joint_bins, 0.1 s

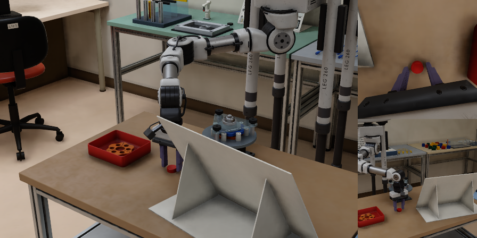R joints 48 87 -94 83 -93 85 -146, 820 -67 801, 0 1 -100, 1 -100 -1, 44. Torso joints 598. Base. Camera 2000 778 1591, -75 -52 -40, -56 83 -1

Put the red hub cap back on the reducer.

128 128 128 128 128 127 128 102 128 128 128 128
